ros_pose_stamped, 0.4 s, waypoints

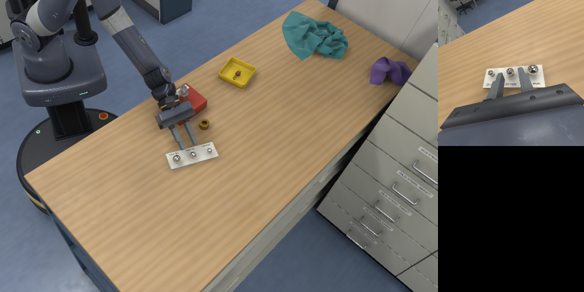R 544 340 900, 80 17 -58, 20 -98 0, 32. Camera 1183 64 1883, -50 30 -81, 39 92 10
pose: {position: {x: 0.5442, y: 0.3402, z: 0.9003}, orientation: {x: -0.883, y: -0.091, z: -0.458, w: 0.046}}
gripper: {position: 0.0322}

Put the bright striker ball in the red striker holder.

pose: {position: {x: 0.5676, y: 0.3489, z: 0.8802}, orientation: {x: -0.882, y: -0.093, z: -0.459, w: 0.047}}
